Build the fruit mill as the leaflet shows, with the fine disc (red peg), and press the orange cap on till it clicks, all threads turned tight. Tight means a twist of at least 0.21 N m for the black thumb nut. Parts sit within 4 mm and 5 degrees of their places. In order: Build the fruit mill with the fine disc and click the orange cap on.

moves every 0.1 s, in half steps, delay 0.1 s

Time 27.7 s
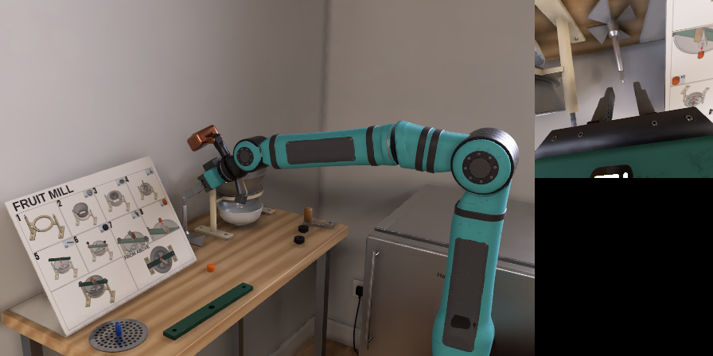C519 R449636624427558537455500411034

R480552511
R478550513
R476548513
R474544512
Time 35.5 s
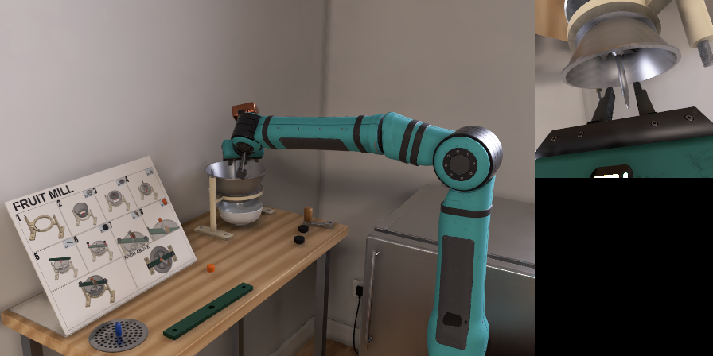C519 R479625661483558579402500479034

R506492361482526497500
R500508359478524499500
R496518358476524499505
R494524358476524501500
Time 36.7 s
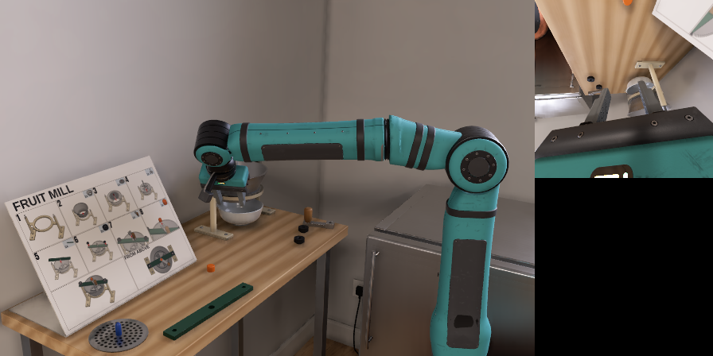C519 R477633593513582556403499524049

R485556365470530510500
R483558364468526512500
R481560364466524513500
R481562364463524517500
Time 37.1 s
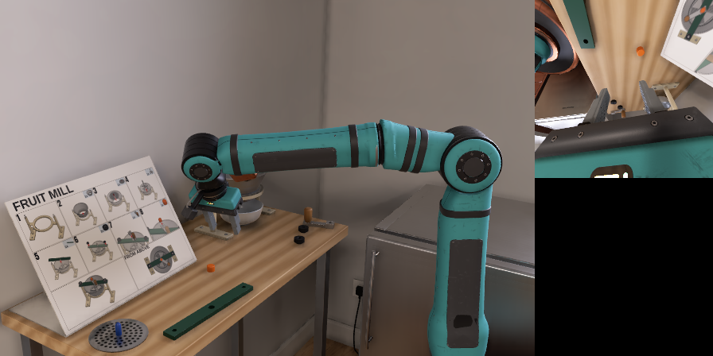C519 R474642571517590541409499541053

R480566368463524519500
R480568372463522521500
R482566386462520523500
R483562407464516523500
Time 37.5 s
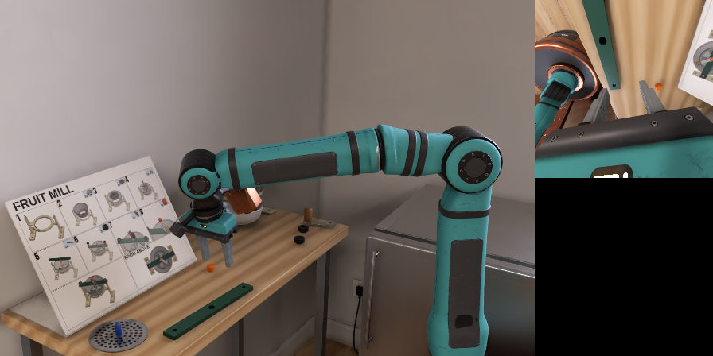C519 R471653549512597520415499553053

R489554436471514520500
R493548463480508515500
R496536483487506508500
hold
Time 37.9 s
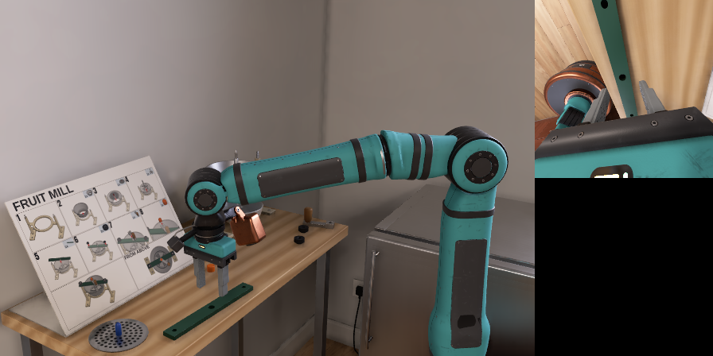C519 R469663537502600503420499559053

hold
R502500500
hold
hold
hold
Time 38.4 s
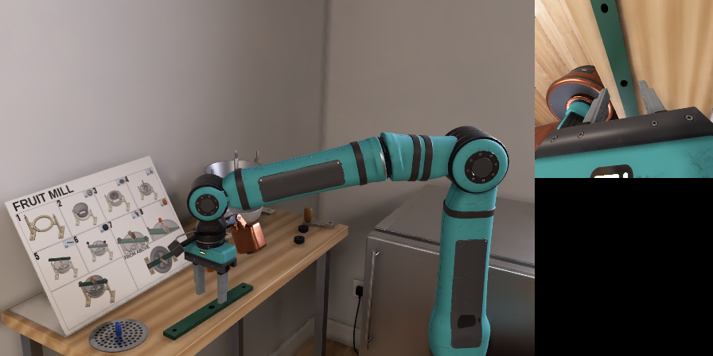C519 R469666536500600500420500560053

hold
R502498502
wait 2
R502516500
R502532500
R502544500
R502544500
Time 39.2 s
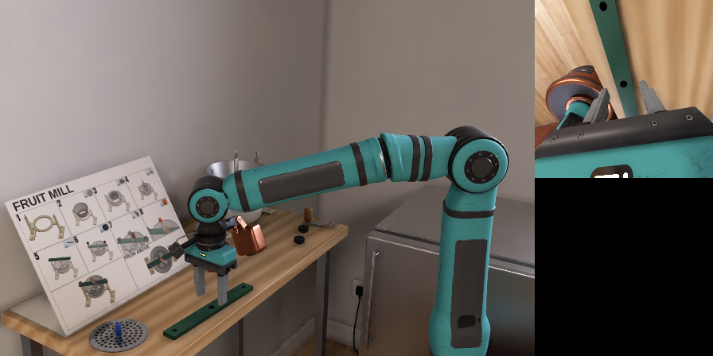C519 R469668536500600500420500560053

R502528500
R502514500
hold
hold
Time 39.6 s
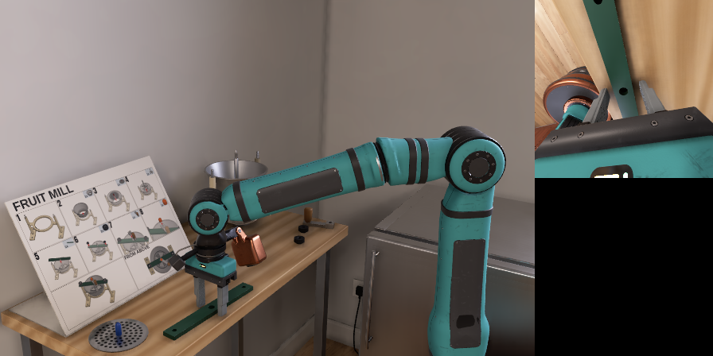C519 R469674536500600500420500560053

R502498500500500500460
R502498500500500500460
R502498500500500500462
hold
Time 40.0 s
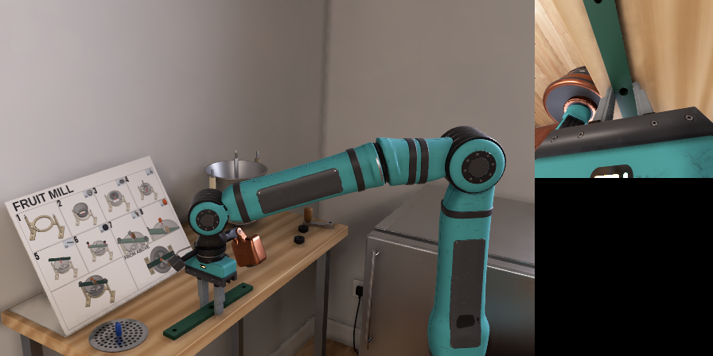C519 R469674536500600500420500560032

R502484500
R502460500
R503428510
R505400525500498502500
R505384547
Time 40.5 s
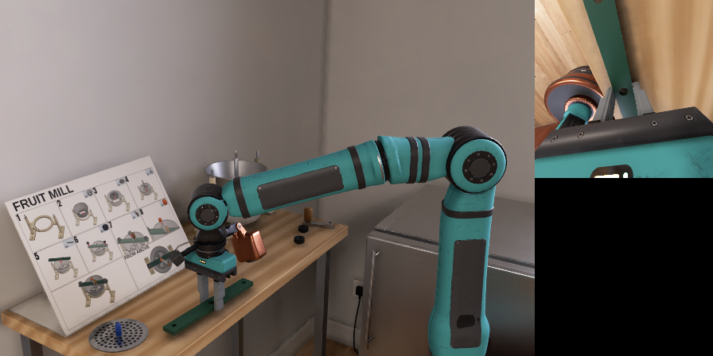C519 R469669536500600500420500560032

R507382568
R508390584
R509400596
R512406603
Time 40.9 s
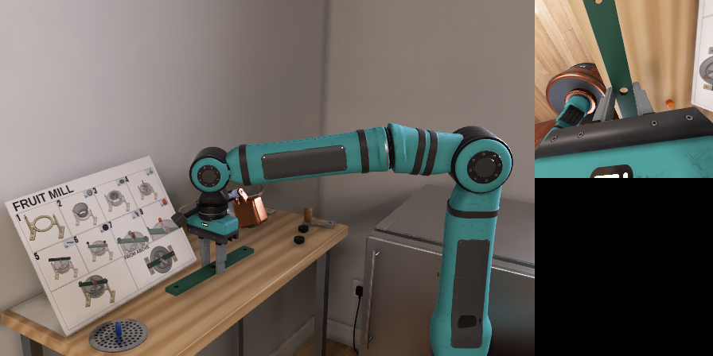C519 R469651546500600500420500560032

R511410607
R513414609
R511416611
R512418613
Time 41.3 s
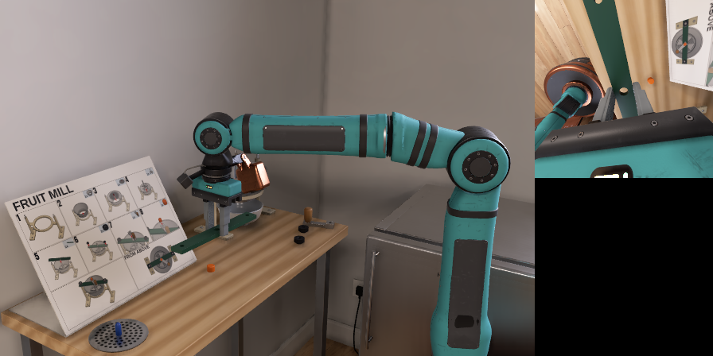C519 R471636563499600499420500560032

R512420615502498500500
R512420615
R512422615
R512424617
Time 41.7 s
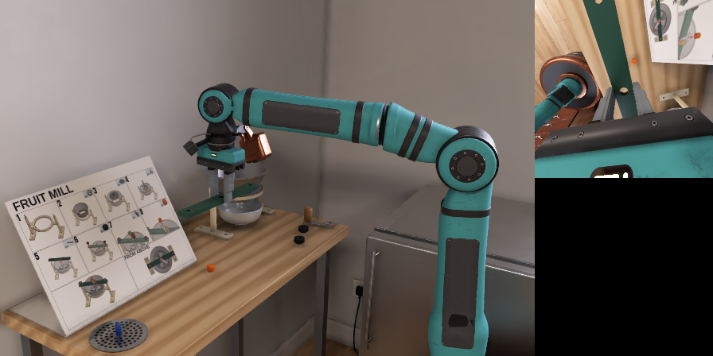C519 R472623582499600500419500559032

R512426617500500498500
R511430619
R509434620500498500500
R511438625
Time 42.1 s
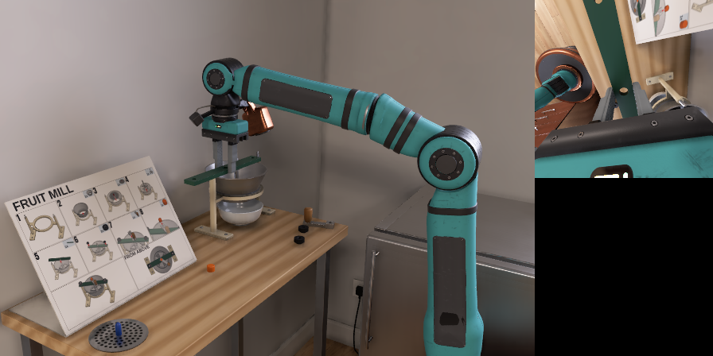C519 R474611601500600499419500559032

R512444627502498500500
R512452629
R512462631502498500500
R511476633
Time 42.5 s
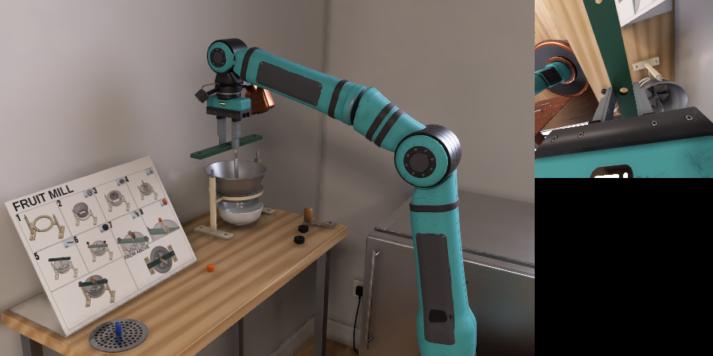C519 R475601622500600500418500558032

R511488635500498500500
R511504633500498500500
R510520631502496500500
R509540620
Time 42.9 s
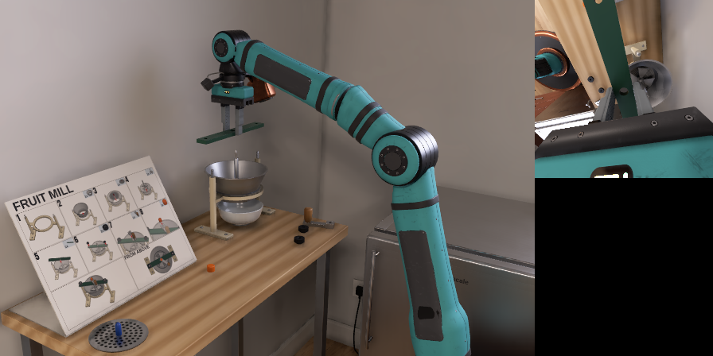C519 R476599645500600499418500557032

R509558604
R507568578502498500500
R506566545
R503548519
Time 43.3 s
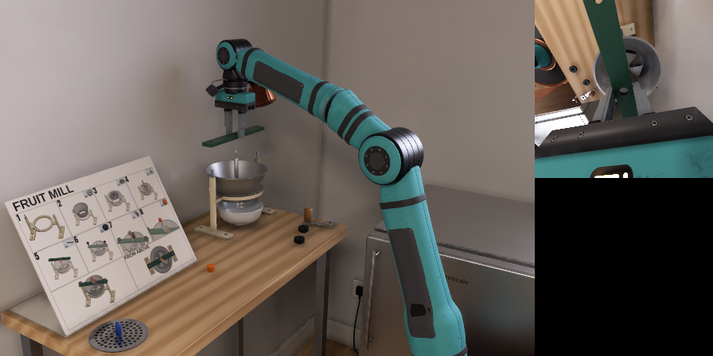C519 R477608664499600500417500555032

R501526504
R502508498500500500500
hold
hold
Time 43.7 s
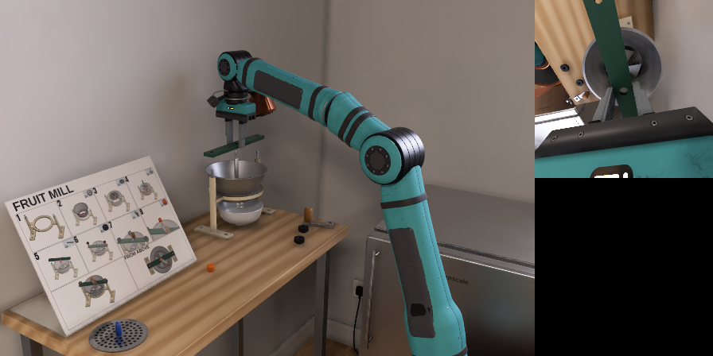C519 R478614666499600500416499555032

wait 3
R501494496
R501494494
hold
hold
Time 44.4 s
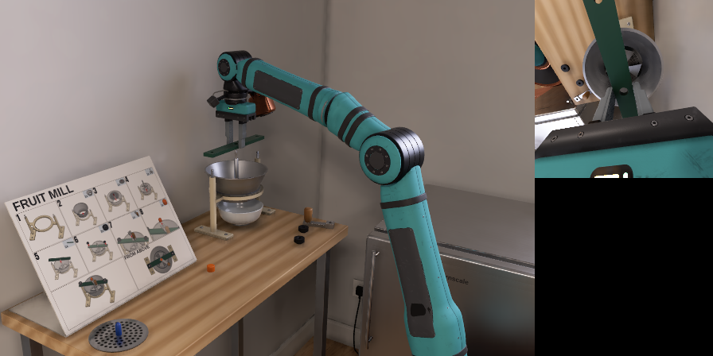C519 R477614666500600500416500555032

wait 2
R502500498
R504506499
R504510499
R503510496
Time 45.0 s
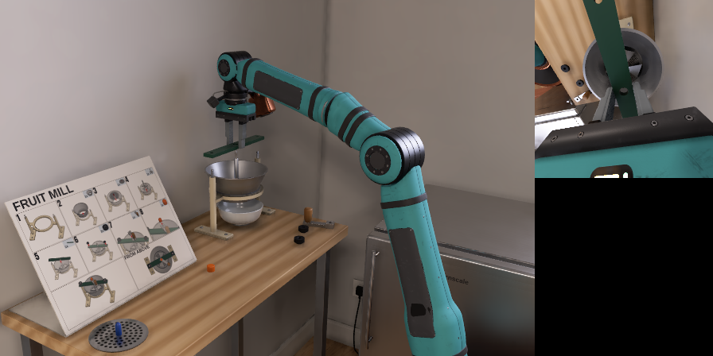C519 R478615666500600500416500555032

R503510496
R503510496
R502512498
R502510498
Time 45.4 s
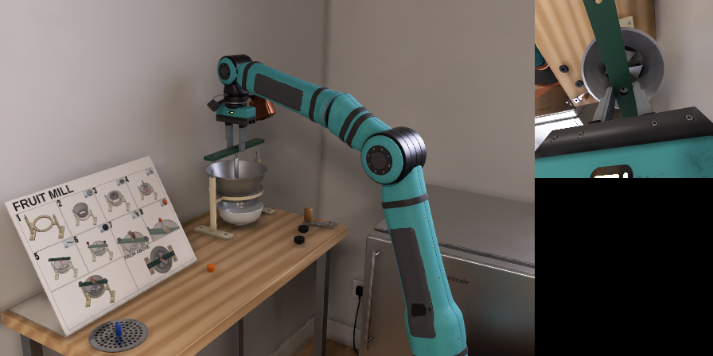C519 R478618666500600500416500555032

R500510498
R503510496
R503510496
R503512496
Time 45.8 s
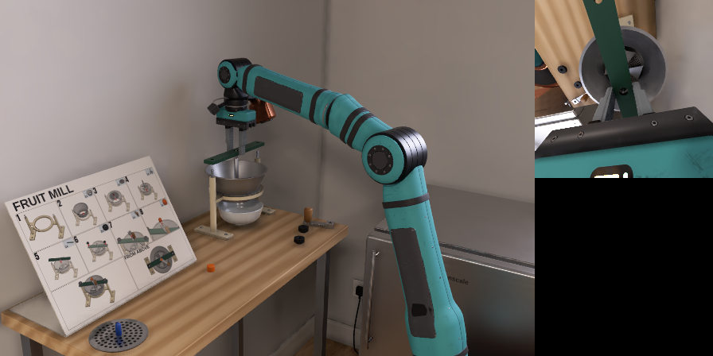C519 R478620666499600500416500555032

R502510498
R500512498
R500510498
R500512498
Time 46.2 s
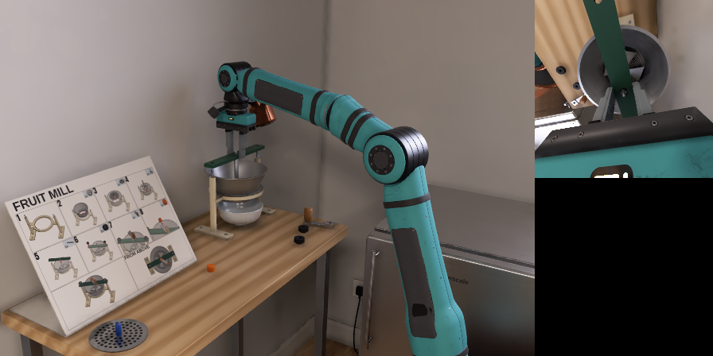C519 R478622666500600500416500555032

R502510498
R502510498
R503510496
R503510496
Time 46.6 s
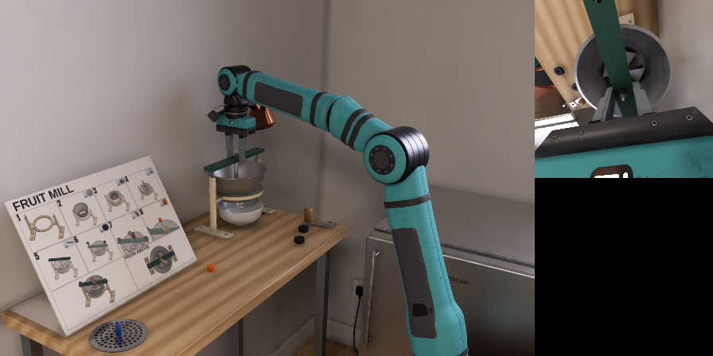C519 R478625666500600500416500555032

R503512496
R502510498
R502510498
R502510498
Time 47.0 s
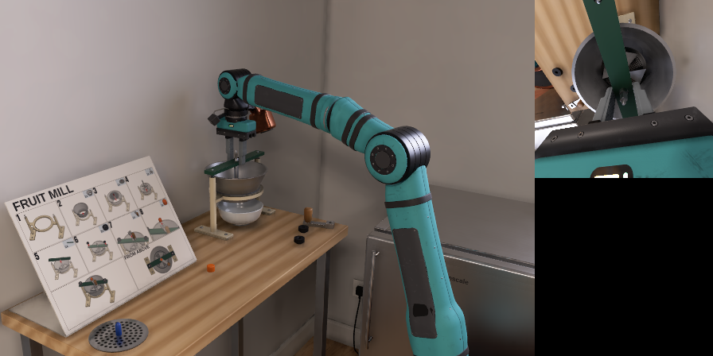C519 R478628666500600500416500555032

R502510498
R502510498
R500506498
R501502496
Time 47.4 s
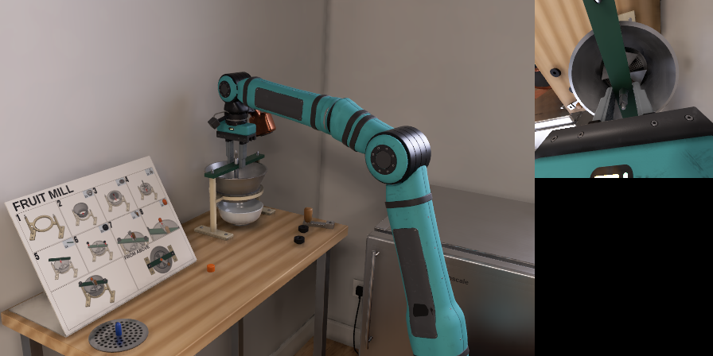C519 R478630666500600500416500555032

hold
R500496498
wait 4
R503496496
R503498496500500500518
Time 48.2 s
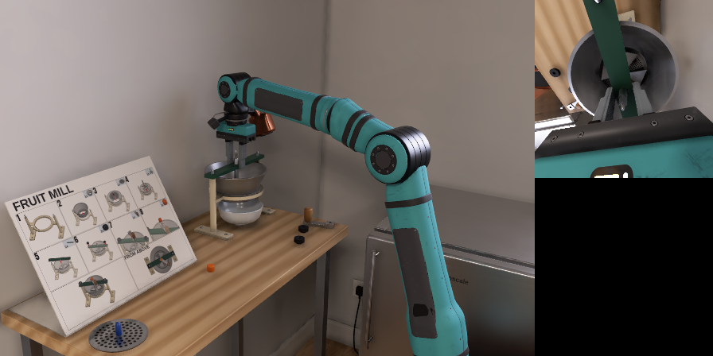C519 R478630666500600500416500555032

hold
hold
hold
R500486498
R500462498
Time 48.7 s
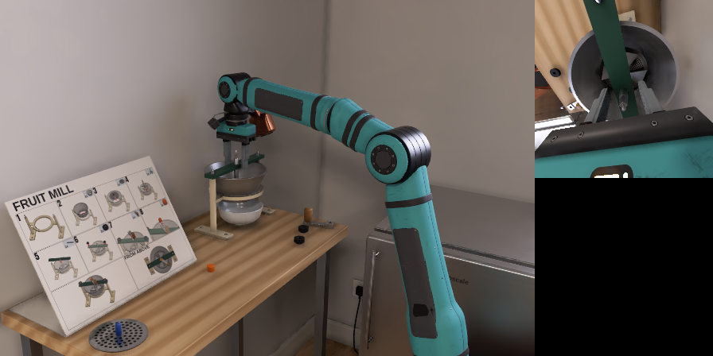C519 R478630666500600500416500555050

R505430495
R514400488
R528388476
R546396460
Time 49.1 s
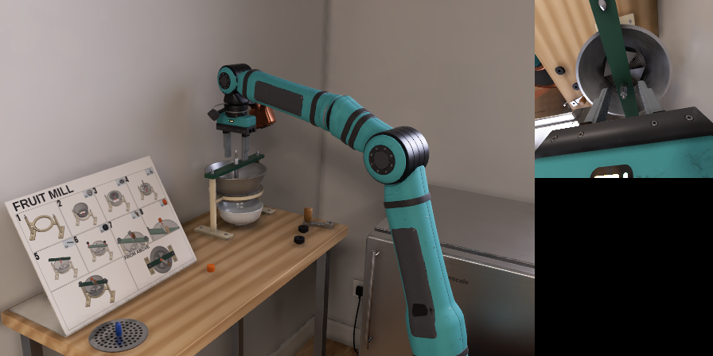C519 R478621666500600500416500555050

R565420443500498500500
R585454425
R599488415
R603520412
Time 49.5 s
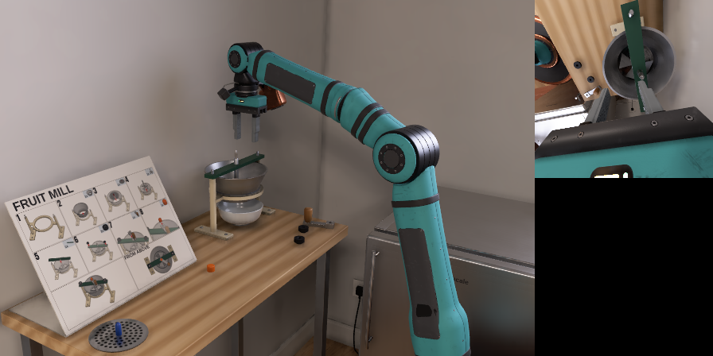C519 R487607658500600500416500554050

R601546413500500500497
R594564418500500500497
R587580426
R578592432
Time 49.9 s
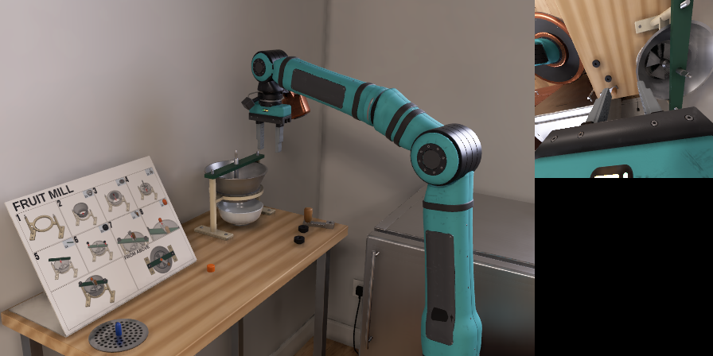C519 R504613644499600500416500554047

R569604439500498498500
R560614448
R551620455
R544626462
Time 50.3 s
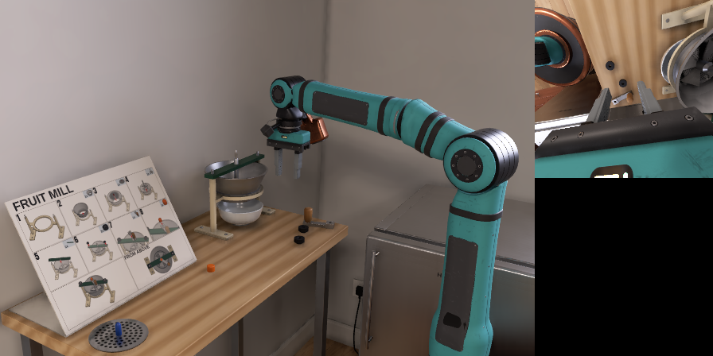C519 R516630634500600500416500554047

R535628467
R528626474
R519616478
R512594486
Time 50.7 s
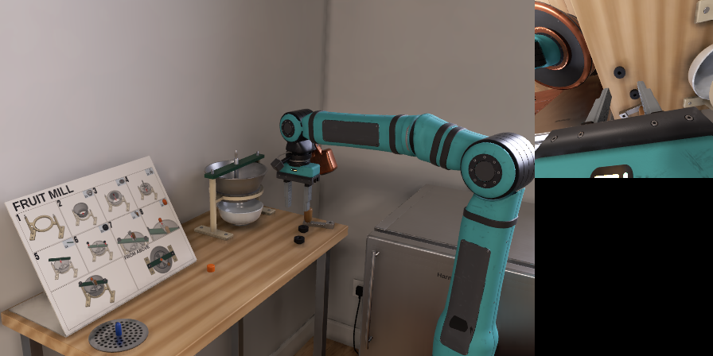C519 R522651629500600500415500553047

R507568493500498500500
R503536496
R502514498
hold
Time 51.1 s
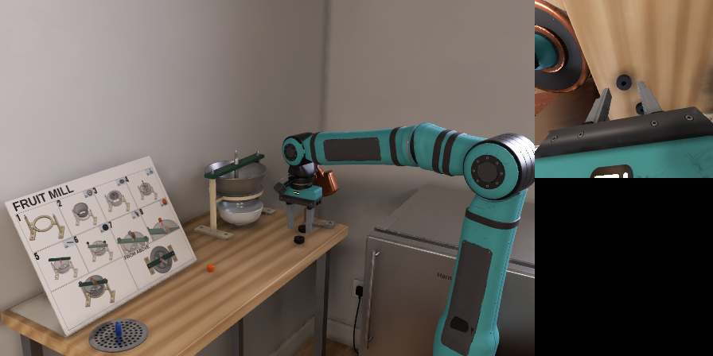C519 R523665627500600500415500553047

hold
hold
R502516498
R502532498
R502546500
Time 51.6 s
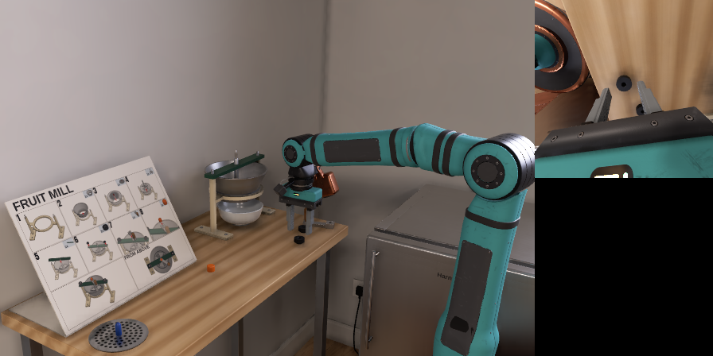C519 R523666627500600500415500553047

R500544500
R500528498
hold
R502502498
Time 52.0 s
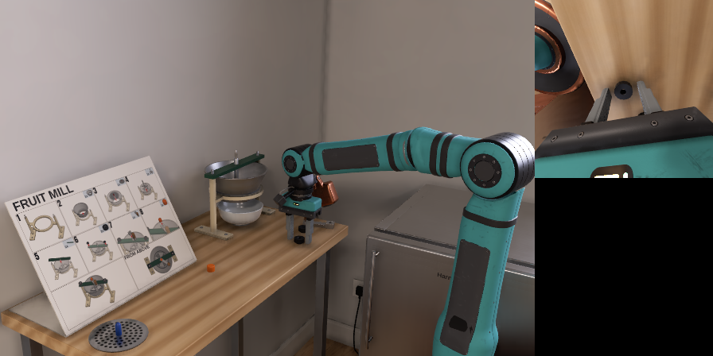C519 R523673627500600500415500553047

R502498498
R502498498502500500460
R502498498502500500460
R502496498500500500462
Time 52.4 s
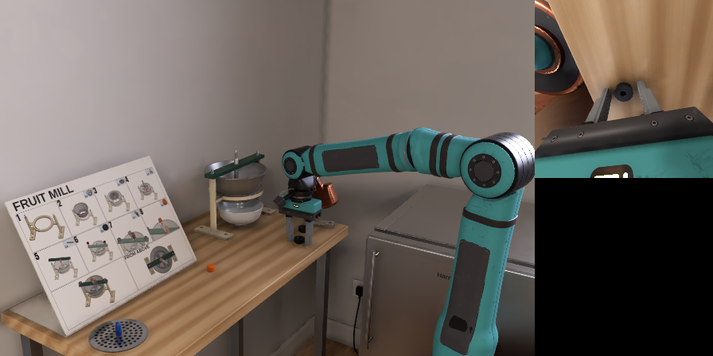C519 R523674627500600500415500553039

hold
R500482500
R500458498500498500500
R492424499502494500500
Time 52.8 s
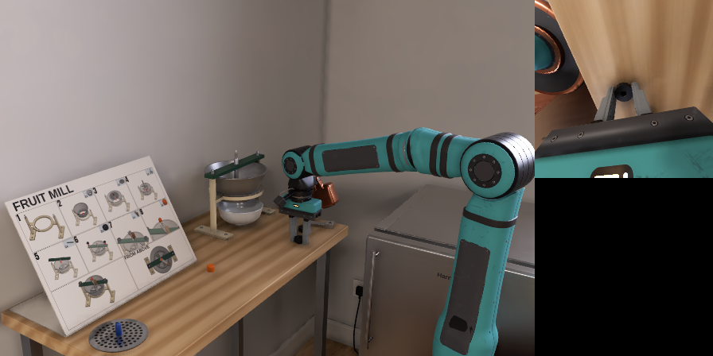C519 R523673627500600500415500553028

R477396503502486500500
R456382508500482500500
R438380513500480500500
R423384515498482502500
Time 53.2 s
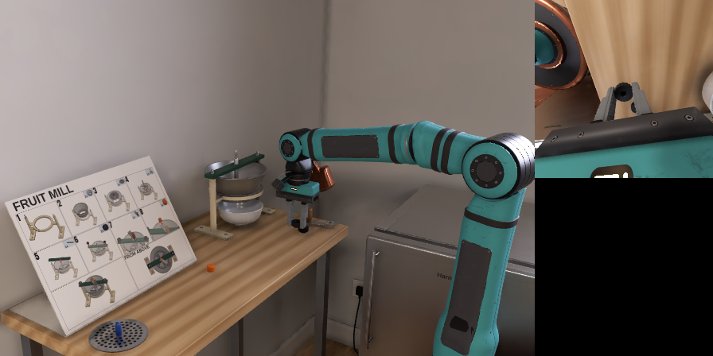C519 R520659628500600501412500547028

R413390516500482502500
R402398518500478502500
R394408521500474500500
R385418524500470500500
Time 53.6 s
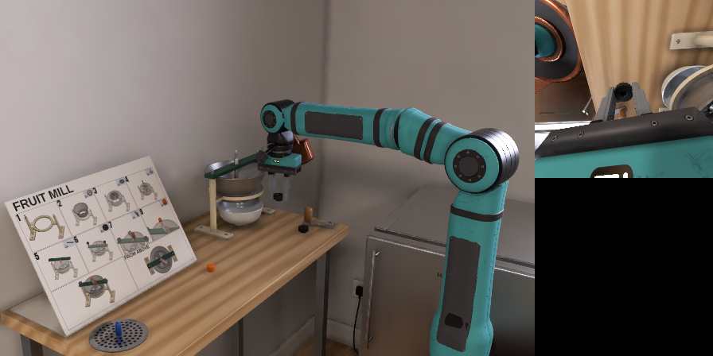C519 R507641631500600500407500538028

R381426528498466500500
R378432531500462502500
R376436531500458502500
R380444531500456502500
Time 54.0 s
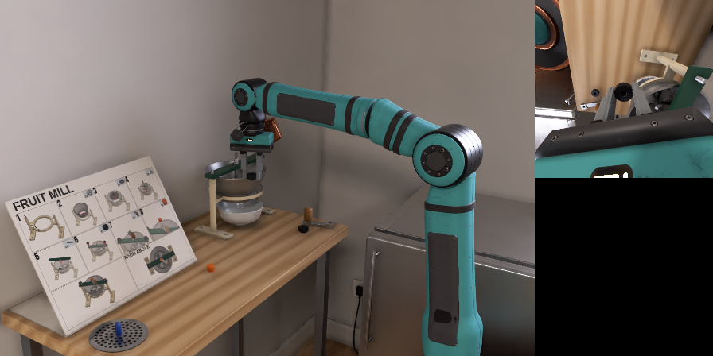C519 R487628635501600500402500520028

R389454529500452500500
R406468525500452500500
R426484520500454500500
R452500511500462502500
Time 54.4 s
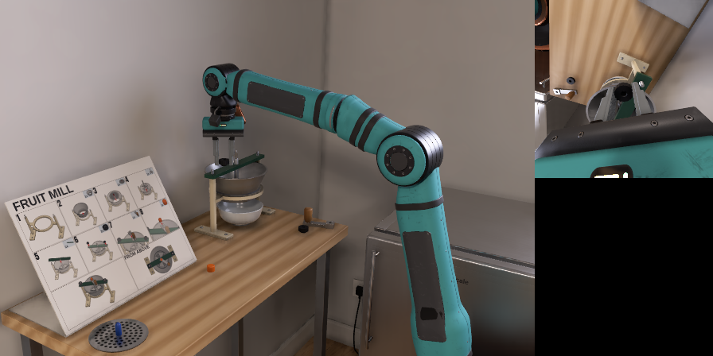C519 R468620640501600500400501494028

R475514505500472502500
R492516501500484502500
hold
hold
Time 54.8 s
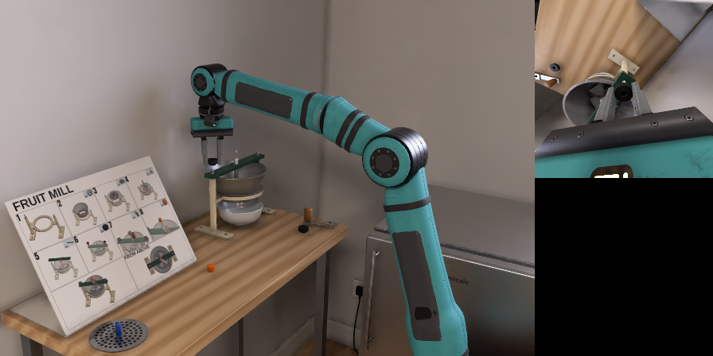C519 R462621642500600500403500475028

hold
hold
R500500498
R500502498
R500506498
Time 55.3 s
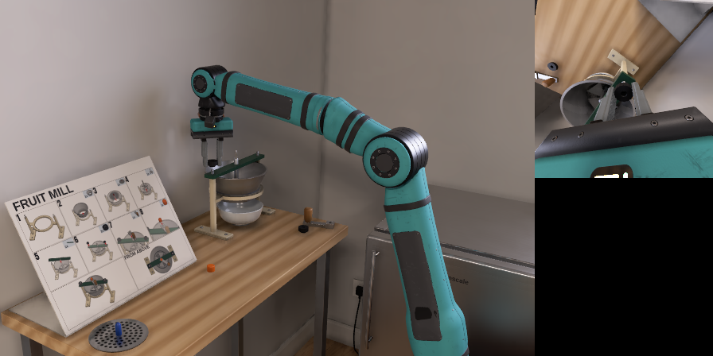C519 R462622642500600500403500474028

R500508498
R503510496
R503512496
R503512496
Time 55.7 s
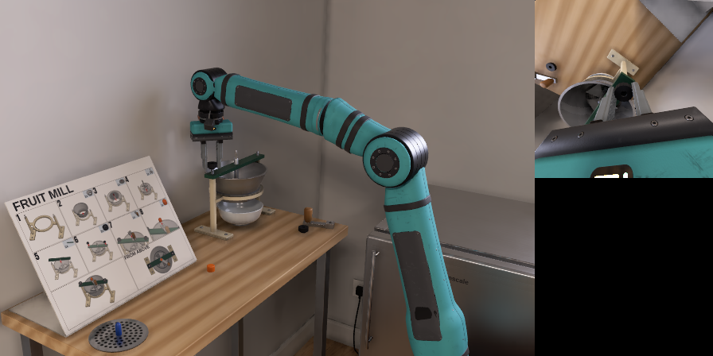C519 R462624642500600500403500474028

R500512498
R500510498
hold
hold
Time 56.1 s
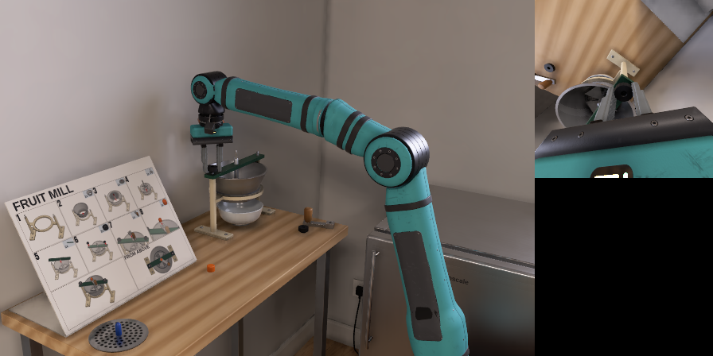C519 R462626642500600500403500474028

R500502498500544500500
R500502498500590500500
R500502498500628500500
R500502498500640500500
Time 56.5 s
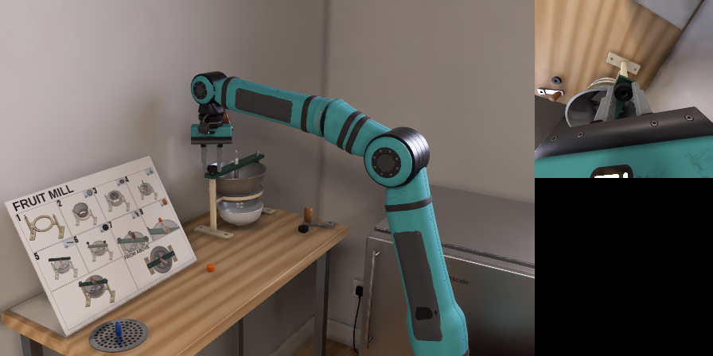C519 R462626642500600500400500503028

R500502498500644500500
R500500498500644500500
R500500498500644500500
R500500498500644500500
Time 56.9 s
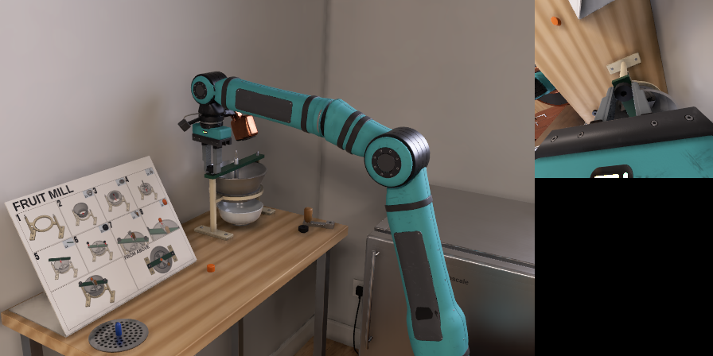C519 R462626642500600500433500574028

R500500498500644500500
R500500498500636500500
R500500498500598500500
R500500498500554500500
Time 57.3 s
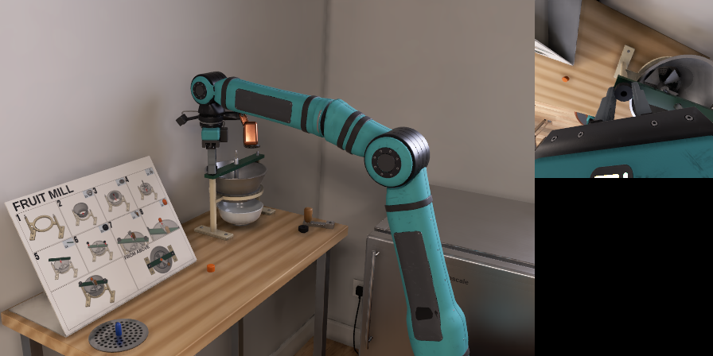C519 R462626642500600501506499600028

hold
hold
hold
R500500498500494502510
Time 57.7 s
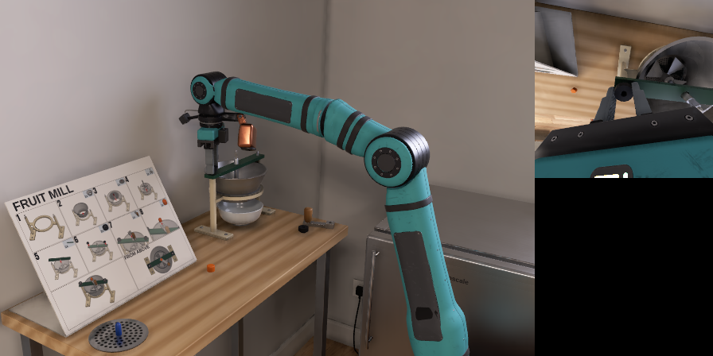C519 R462626642500600501521499598028

R500500498500456500507
R500500498498410500500
R502498498500374500500
R502496498500360500500
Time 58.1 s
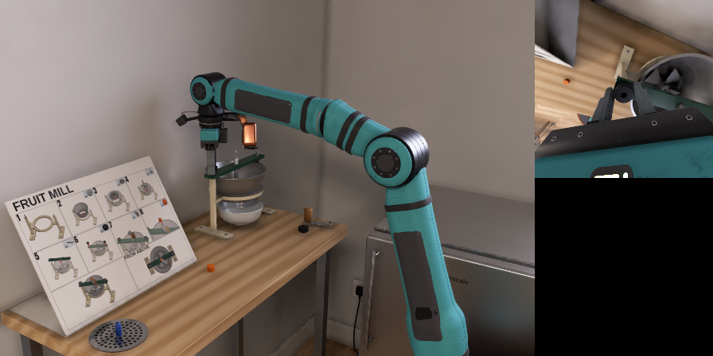C519 R462627642500600500492500600035

R502496498500358500500
R503496496500358500500
R503498496500358500500
R503498496500358500500
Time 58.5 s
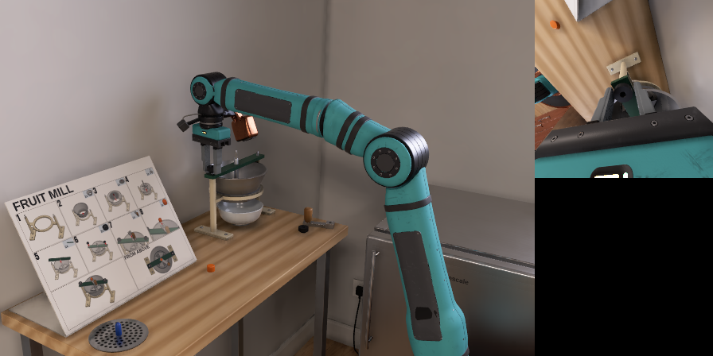C519 R462627642500600500422500563035

R503496496502358500500
R500496498502364500500
R502496498500402500500
R502498498500454500487
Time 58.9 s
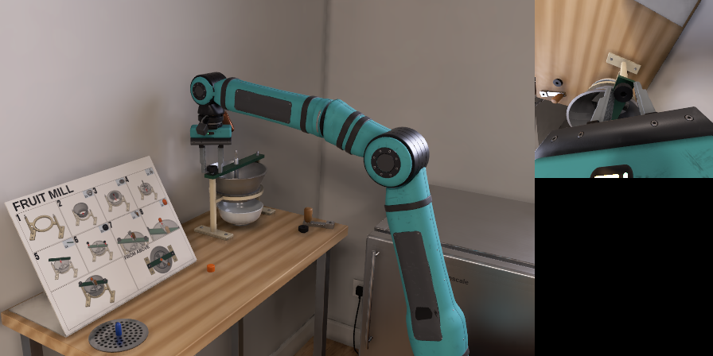C519 R462627642500600500401500488035

R502498498500528500500
R500498498502586502500
R500498498500626502500
R500498498500640502500
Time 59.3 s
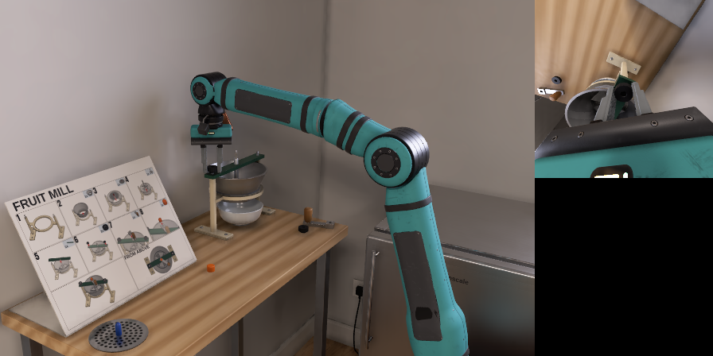C519 R462627642500600500400500502028

R500498498500644500490
R500498498500638500500
R500498498500612500500
R500498498502584500500
